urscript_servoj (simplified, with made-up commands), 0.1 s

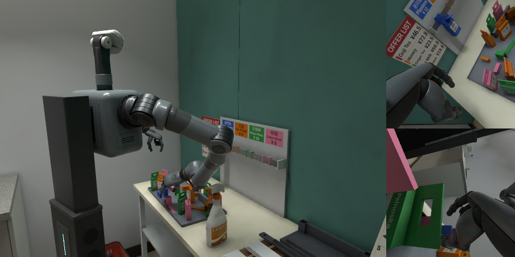R joints 49 54 -100 94 -25 35 6, 367 -7 92, 28 61 -74, -83 55 14, 28, tips 17 16 124, 26 77 125, 6 44 75, -13 40 67. L joints 10 67 -24 119 59 -51 -8, 542 278 231, 13 12 -98, -70 71 -1, 28, tips 17 -16 124, 26 -76 125, 6 -44 75, -13 -40 66. Torso joints 765. Base. Camera -526 -975 667, 74 65 -18, 66 -75 -2
right: servoj([0.8492, 0.9362, -1.7425, 1.6486, -0.4289, 0.6134, 0.1058])
right: rq_move(181)
right: set_thumb([0.017, 0.016, 0.124])
right: set_index([0.026, 0.077, 0.125])
right: set_middle([0.006, 0.044, 0.075])
right: set_ring([-0.013, 0.040, 0.067])
left: servoj([0.1690, 1.1770, -0.4127, 2.0748, 1.0374, -0.8908, -0.1483])
left: rq_move(180)
left: set_thumb([0.017, -0.016, 0.124])
left: set_index([0.026, -0.076, 0.125])
left: set_middle([0.006, -0.044, 0.075])
left: set_ring([-0.013, -0.040, 0.066])
set_torso([0.765])
set_base([0.000, 0.000, 0.0000])

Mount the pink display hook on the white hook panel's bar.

right: servoj([0.8423, 0.9279, -1.7415, 1.6360, -0.4275, 0.6147, 0.0994])
right: set_index([0.026, 0.076, 0.125])
right: set_middle([0.006, 0.044, 0.074])
right: set_ring([-0.013, 0.041, 0.067])
left: set_thumb([0.016, -0.016, 0.124])
left: set_index([0.027, -0.077, 0.125])
set_base([0.000, 0.000, 0.0001])
